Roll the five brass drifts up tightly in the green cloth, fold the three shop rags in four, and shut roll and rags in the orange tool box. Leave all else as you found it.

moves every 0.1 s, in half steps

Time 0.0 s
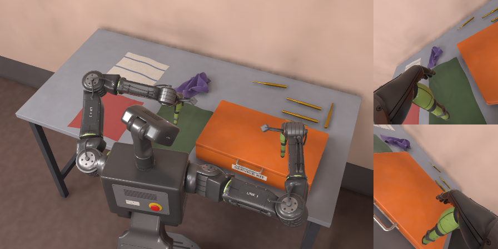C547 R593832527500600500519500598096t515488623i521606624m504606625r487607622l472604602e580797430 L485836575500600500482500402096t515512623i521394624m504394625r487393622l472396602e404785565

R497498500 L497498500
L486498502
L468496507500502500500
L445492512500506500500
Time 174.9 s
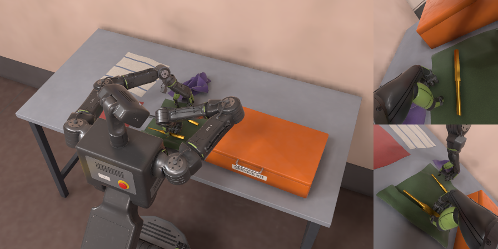C547 R474874577498600492527508596011t516536623i521562626m504562625r487560621l472558610e539800542 L487885634495600495400495506035t515479625i521428625m504428625r488428621l472425609e401830604

R488502472
R490506476499498502500 Lm500499500
R491508481500498500500
R495506487500498500500
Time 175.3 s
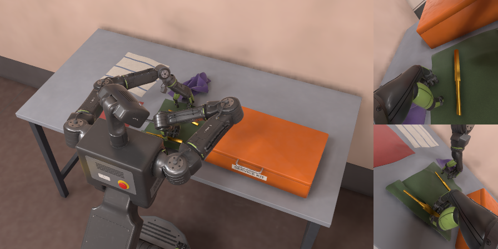C547 R472876573498600492525509596011t516536623i521562626m504562625r487560621l472558610e538801543 L487885634495600495400495506036t515479625i521428625m504428625r488428621l472425609e401830604

hold
R498498496
hold
Lm500499501
hold
R500500500501500498500
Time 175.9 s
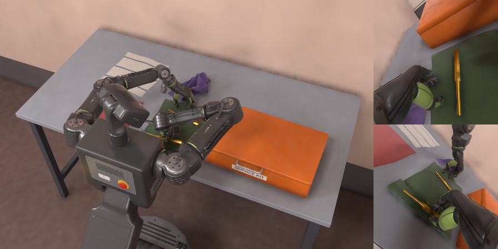C547 R471876572498600492525509597011t516536623i521562626m504562625r487560621l472558610e538802543 L487885634495600495400495506036t515479625i521428625m504428625r488428621l472425609e401830604

R500502500503500500500
R501506498506502499500
R503508500506502499500
R502508501506502499500
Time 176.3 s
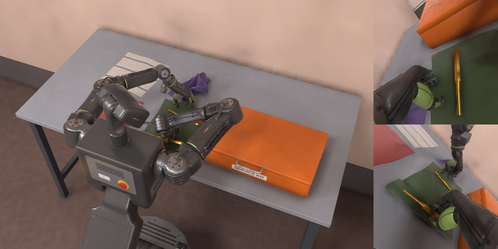C547 R472878573498600495525506597011t516536623i521562626m504562625r487560621l472558610e538803543 L487885634495600495400495506035t515479625i521428625m504428625r488428621l472425609e401830604

R500508500507502497500
R500508500
R500508500504500498500
R500508500
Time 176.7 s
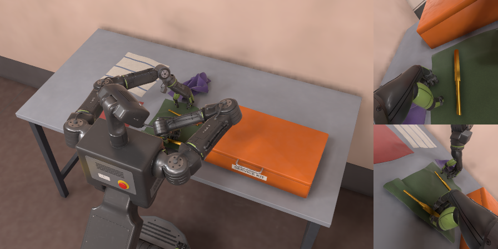C547 R472881573500600498526502596011t516536623i521562626m504562625r487560621l472558610e537805545 L487885634495600495400496506035t515479625i521428625m504428625r488428621l472425609e401830604

R500506500503502500500
R500504500503502500500
Lm501499500
hold
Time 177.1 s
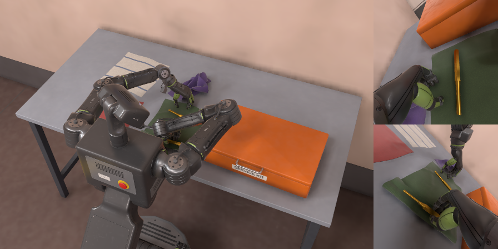C547 R472882574500600500527500596011t516536623i521562626m504562625r487560621l472558610e536807545 L487885634495600495400495506036t515479625i521428625m504428625r488428621l472425609e401830604

Rt502517493i499487495
Lm500499500
hold
hold
R498500499t501511496i500492497m500496498 Lm499500501
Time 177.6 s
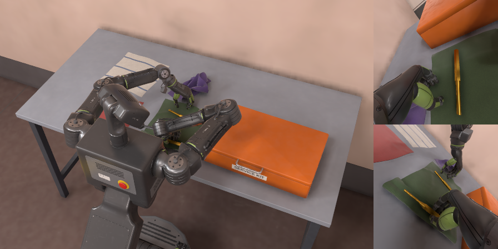C547 R472882574500600500527500596010t516536623i520562626m504561625r488560621l472558610e536806545 L487885634495600495400495506036t515479625i521428625m505428625r488428621l472425609e401830604

Rt500503500i500498500m500499500
R501498498t500498500i500501500m500502500r500502500l500502500
Rt500497500i500503500m500504500r500504500l500504500
Rt500496500i500504500m500505500r500505500l500505500
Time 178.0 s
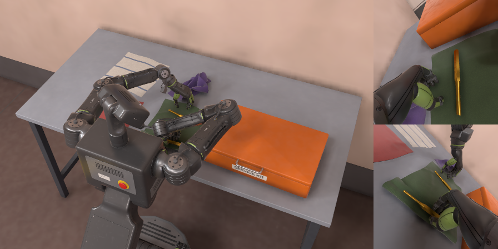C547 R472882574500600500527500596015t516534623i520564626m504563625r488562621l472560610e536807545 L487885634495600495400496506035t515479625i521428625m504428626r488428621l472425609e401830604

Rt500497500
R498498499i500502500 Lm500499500
hold
hold
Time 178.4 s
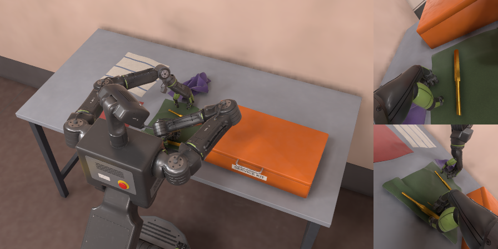C547 R472882574500600500527500596021t516531624i520567626m504567626r488565621l472563610e536807545 L487885634495600495400495506035t515479625i521428625m504428625r488428621l472425609e401830604

hold
R500490497t500498500i500502500m500501500r500503500l500503500e498486499
R500480497t499496501l500508500
R500470497i500501500r500503500
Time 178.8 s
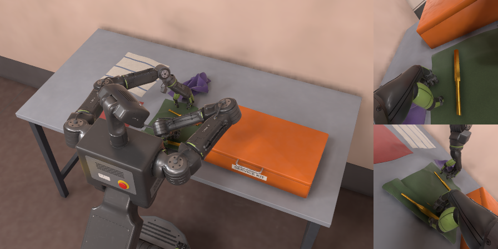C547 R472880574500600500527500596024t516529624i520569626m504568626r487567621l472566610e536804545 L487885634495600495400495506035t515479625i521428625m504428625r488428621l472425609e401830604

R500466500t499497501
R502472501500502500500t499498500
R502482504500506500500
R504488512500510500500t500499500
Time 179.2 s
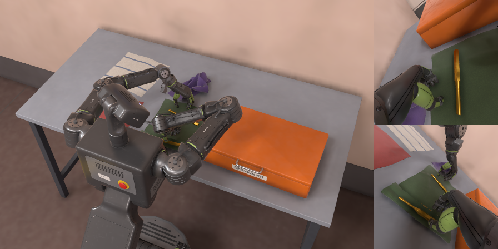C547 R473875574500600500529500596027t515526624i520569626m504568626r487569621l472571610e537801544 L487885634495600495400495506036t515479625i521428625m504428625r488428621l472425609e401830604

R507490522500512500500
R511492530500512500500
R515494535500512500500
R516494540501512498500e500494500
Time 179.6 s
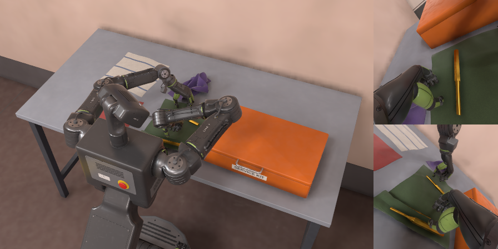C547 R475873581500600499538501593028t515525624i520569626m504568626r487569621l472571610e537801544 L487885634495600495400495506036t515479625i521428625m504428625r488428621l472425609e401830604

R516494540503510500500e497494500
R514496539500510500500
R515496538500512500500
R515498535500510500500
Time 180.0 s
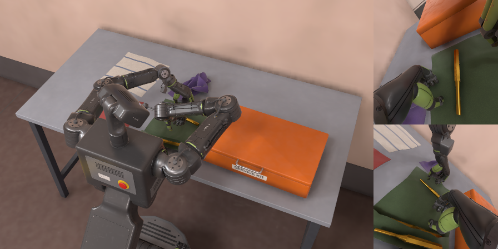C547 R478873588500600499544500590028t515525624i520569626m504568626r487569621l472571610e536800544 L487885634495600495400495506036t515479625i521428625m504428625r488428621l472425609e401830604

R514498532502506501500
R514500529502504501500
R515502528501504498500
R514502529501506498500
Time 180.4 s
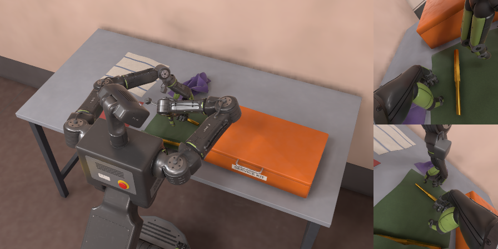C547 R482873596500600500549500587028t515525624i520569626m504568626r487569621l472571610e536802545 L487885634495600495400495506036t515479625i521428625m504428625r488428621l472425609e401830604

R514504529e495502504
R514506529500504500500
R515506528500504500500
R515506528500504500500
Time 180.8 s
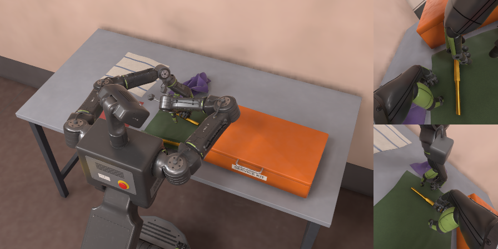C547 R485875603500600500552500586028t515525624i520569626m504568626r487569621l472571610e535803545 L487885634495600495400495506036t515479625i521428625m504428625r488428621l472425609e401831604

R516508529502504501500
R516510529502506501500
R518510527501506498500
R513510524
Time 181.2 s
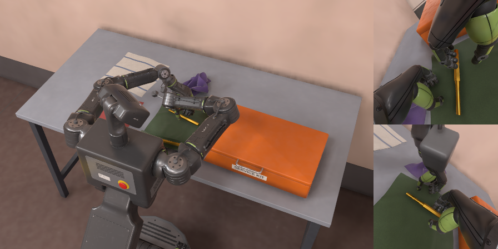C547 R489877610500600500555500584028t515525624i520569626m504568626r487569621l472571610e534805546 L487885634495600495400495506035t515479625i521428625m504428625r488428621l472425609e401830604

R511508520500502500500
R510506514
R506504509502502501500e495500504
R502502504
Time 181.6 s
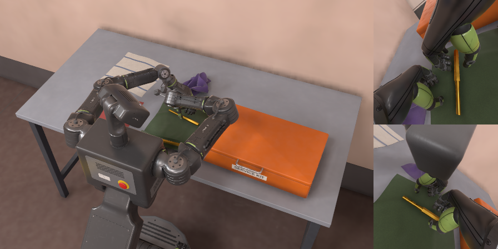C547 R491879613500600500556500583028t515525624i520569626m504568626r487569621l472571610e534806547 L487885634495600495400495506035t515479625i521428625m504428625r488428621l472425609e401830604

R500498500
hold
hold
R501502498
R501508498 Lm500499501
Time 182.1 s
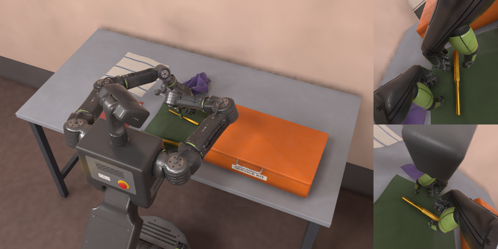C547 R491880614500600500556500583028t515525624i520569626m504568626r487569621l472571610e534806547 L487885634495600495400495506036t515479625i521428625m504428625r488428621l472425609e401830604

R503514500
R503516500
R503518500
R502518501
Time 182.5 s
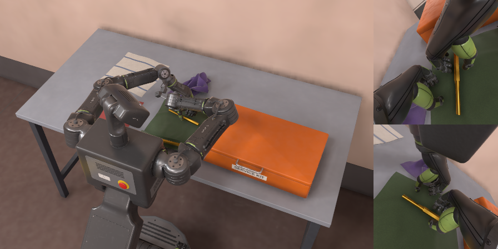C547 R492883614500600500556500583028t515525624i520569626m504568626r487569621l472571610e534809547 L487885634495600495400496506035t515479625i521428625m504428626r488428621l472425609e401830604

R502516501
R503514500 Lm500499500
R501510498
R501506498
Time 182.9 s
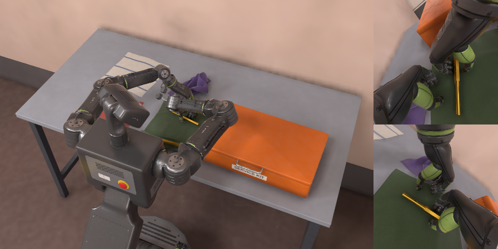C547 R492887614500600500556500583028t515525624i520569626m504568626r487569621l472571610e534811548 L487885634495600495400496506035t515479625i521428625m504428625r488428621l472425609e401830604

R501504498
Ri501500500m500501500
hold
hold
Rt500505500i500494500m500495500r500496500l500495500
